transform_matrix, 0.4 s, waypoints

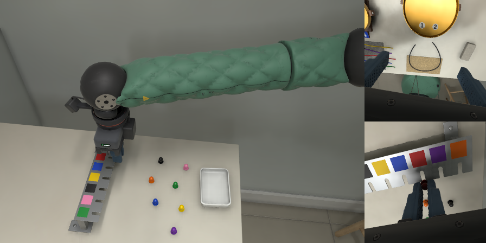R 979 -265 76, 0 0 -100, 13 -99 0, 9. L 824 132 249, 0 0 -100, 0 -100 0, 110. Camera 762 136 681, 12 -66 -74, -98 -22 4
right matrix: 0.991 0.132 0.000 0.979 0.132 -0.991 -0.001 -0.265 0.000 0.001 -1.000 0.076; gripper: 0.009
left matrix: 1.000 0.000 -0.002 0.824 0.000 -1.000 0.001 0.132 -0.002 -0.001 -1.000 0.249; gripper: 0.110

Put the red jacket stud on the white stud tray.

right matrix: 0.991 0.131 -0.001 0.830 0.131 -0.991 -0.001 -0.272 -0.001 0.001 -1.000 0.074; gripper: 0.007
left matrix: 1.000 0.000 -0.001 0.824 0.000 -1.000 0.001 0.132 -0.001 -0.001 -1.000 0.249
